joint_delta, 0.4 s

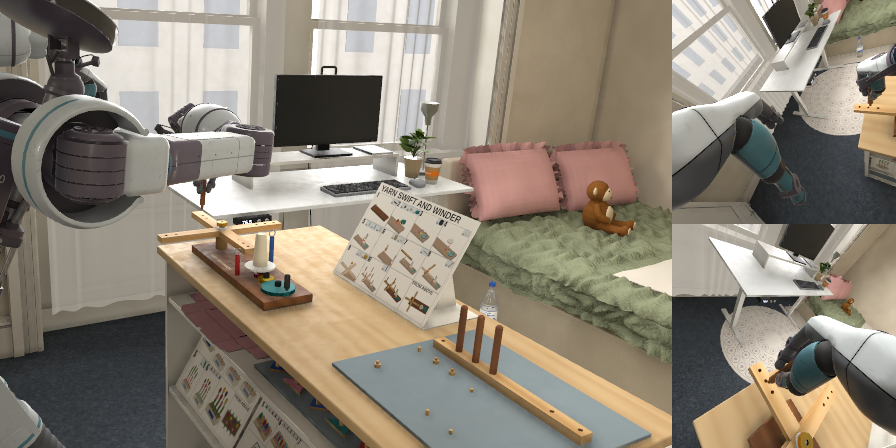R joints 107 -12 -89 68 52 -72 64, 727 416 184, -1 0 -100, 93 37 -1, 4, tips 22 46 153, 34 70 154, 8 72 155. L joints 71 119 -40 130 80 -67 61, 453 577 382, 0 0 -100, -82 -57 0, 119, tips 21 14 152, 30 -130 154, 6 -130 154. Torso joints 486. Base. Camera -526 -1398 755, 68 67 -29, 71 -70 7

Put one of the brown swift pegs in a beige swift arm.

R489498496495489511503496t500510497i499495498m500493497 L501500499500500501500500 B500500500
